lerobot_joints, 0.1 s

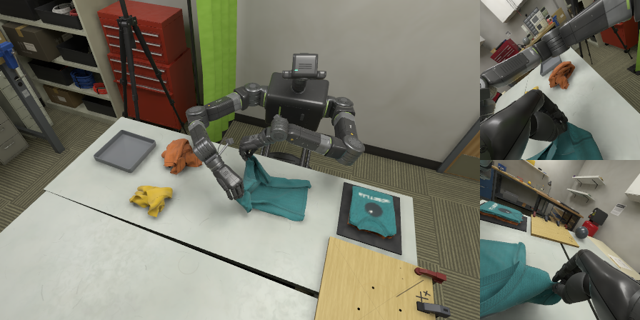R joints 106 41 -72 74 114 -61 -24, 666 -140 136, 0 33 -94, 57 77 27, 0, tips 15 37 124, 21 51 126, 3 49 126, -13 47 121, -28 50 110. L joints 112 8 -74 89 100 -66 -7, 464 -157 151, 0 -8 -100, 0 100 -8, 0, tips 14 -39 125, 22 -50 125, 4 -50 125, -13 -47 121, -28 -49 109. Torso joints 101. Base. Camera 1304 6 1026, -66 -16 -73, -25 97 2
{"right_j1.pos": 105.5, "right_j2.pos": 41.5, "right_j3.pos": -71.9, "right_j4.pos": 73.7, "right_j5.pos": 114.2, "right_j6.pos": -60.6, "right_j7.pos": -24.4, "right_grip.pos": 0, "right_thumb_x.pos": 14.9, "right_thumb_y.pos": 37.2, "right_thumb_z.pos": 124.4, "right_index_x.pos": 21.5, "right_index_y.pos": 50.9, "right_index_z.pos": 125.8, "right_middle_x.pos": 2.6, "right_middle_y.pos": 49.3, "right_middle_z.pos": 125.9, "right_ring_x.pos": -12.6, "right_ring_y.pos": 47.1, "right_ring_z.pos": 121.2, "right_little_x.pos": -27.5, "right_little_y.pos": 49.5, "right_little_z.pos": 109.6, "left_j1.pos": 112.4, "left_j2.pos": 7.7, "left_j3.pos": -73.7, "left_j4.pos": 89.5, "left_j5.pos": 99.7, "left_j6.pos": -65.8, "left_j7.pos": -6.9, "left_grip.pos": 0, "left_thumb_x.pos": 13.7, "left_thumb_y.pos": -38.8, "left_thumb_z.pos": 124.9, "left_index_x.pos": 21.6, "left_index_y.pos": -49.7, "left_index_z.pos": 125.5, "left_middle_x.pos": 3.5, "left_middle_y.pos": -49.6, "left_middle_z.pos": 125.2, "left_ring_x.pos": -12.6, "left_ring_y.pos": -46.9, "left_ring_z.pos": 121.4, "left_little_x.pos": -27.8, "left_little_y.pos": -48.9, "left_little_z.pos": 109.5, "t1.pos": 101.1, "forward.pos": 0.0, "left.pos": 0.0, "turn_left.pos": 0.0}

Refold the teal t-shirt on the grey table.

{"right_j1.pos": 102.6, "right_j2.pos": 43.6, "right_j3.pos": -70.1, "right_j4.pos": 72.9, "right_j5.pos": 116.3, "right_j6.pos": -60.8, "right_j7.pos": -28.3, "right_grip.pos": 0, "right_thumb_x.pos": 19.2, "right_thumb_y.pos": 69.5, "right_thumb_z.pos": 108.8, "right_index_x.pos": 19.1, "right_index_y.pos": 31.4, "right_index_z.pos": 116.4, "right_middle_x.pos": 4.7, "right_middle_y.pos": 39.8, "right_middle_z.pos": 120.7, "right_ring_x.pos": -12.6, "right_ring_y.pos": 47.9, "right_ring_z.pos": 121.2, "right_little_x.pos": -27.5, "right_little_y.pos": 49.5, "right_little_z.pos": 109.6, "left_j1.pos": 111.8, "left_j2.pos": 3.7, "left_j3.pos": -75.4, "left_j4.pos": 86.5, "left_j5.pos": 97.5, "left_j6.pos": -64.5, "left_j7.pos": -6.6, "left_grip.pos": 1, "left_thumb_x.pos": 18.7, "left_thumb_y.pos": -72.3, "left_thumb_z.pos": 108.5, "left_index_x.pos": 18.4, "left_index_y.pos": -30.9, "left_index_z.pos": 116.6, "left_middle_x.pos": 5.0, "left_middle_y.pos": -41.0, "left_middle_z.pos": 120.1, "left_ring_x.pos": -12.6, "left_ring_y.pos": -46.6, "left_ring_z.pos": 121.2, "left_little_x.pos": -27.8, "left_little_y.pos": -48.8, "left_little_z.pos": 109.5, "t1.pos": 101.4, "forward.pos": 0.1, "left.pos": -0.2, "turn_left.pos": 0.0}
